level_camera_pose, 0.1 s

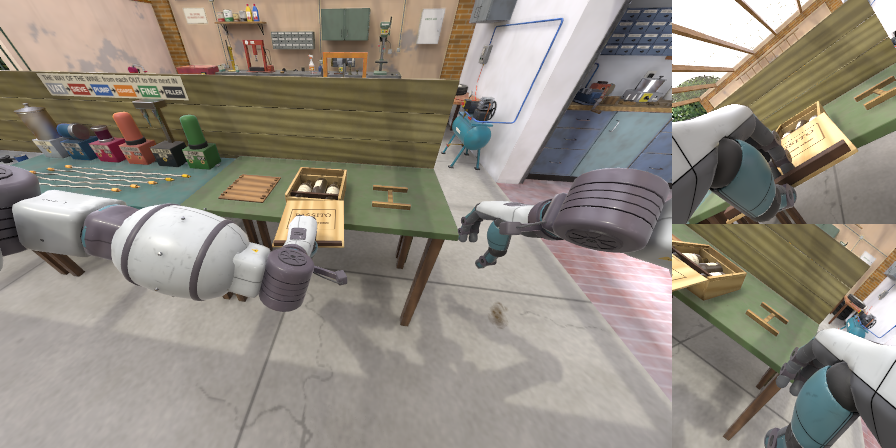R 328 377 370, 0 99 10, 4 -10 99, 54, tips 21 21 153, 34 95 155, 9 96 154. L -78 447 456, -4 85 53, 4 53 -85, 9, tips 21 -44 153, 33 -73 154, 10 -75 154. Base. Camera 555, 0 63 77, 100 0 0
R582594343500599510504490599054t500500500i500500500m500500500 L480612364496585553504553415009t500500500i500500500m500500500 B500500500

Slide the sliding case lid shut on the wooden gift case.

R582594342500599510504490599054t500499500 L477613365496585553504553415000t502479493i499509497m498512495
